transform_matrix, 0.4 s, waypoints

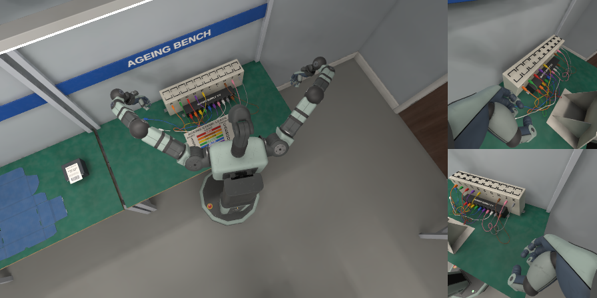R 446 -429 1152, -57 43 -71, 82 18 -55, 10, tips 15 24 91, 14 56 92, 5 36 62, -8 34 55. L 448 415 1152, -55 -59 -60, -81 18 56, 10, tips 14 -24 90, 14 -55 91, 6 -37 63, -8 -34 55. Base. Camera -285 157 2523, 29 -8 -95, -18 -98 2
right matrix: 0.104 0.818 -0.565 0.446 0.885 0.182 0.427 -0.429 0.453 -0.545 -0.705 1.152; gripper: 0.010; thumb: 0.015 0.024 0.091; index: 0.014 0.056 0.092; middle: 0.005 0.036 0.062; ring: -0.008 0.034 0.055
left matrix: 0.220 -0.808 -0.546 0.448 -0.788 0.182 -0.588 0.415 0.574 0.560 -0.597 1.152; gripper: 0.010; thumb: 0.014 -0.024 0.090; index: 0.014 -0.055 0.091; middle: 0.006 -0.037 0.063; ring: -0.008 -0.034 0.055
base: 0.000 0.000 0.000

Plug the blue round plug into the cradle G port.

right matrix: 0.105 0.818 -0.565 0.446 0.886 0.181 0.426 -0.427 0.451 -0.546 -0.706 1.153; index: 0.014 0.055 0.092
left matrix: 0.220 -0.809 -0.545 0.448 -0.787 0.183 -0.589 0.417 0.576 0.559 -0.596 1.152; middle: 0.006 -0.037 0.062; ring: -0.008 -0.034 0.056
base: -0.017 0.095 0.244
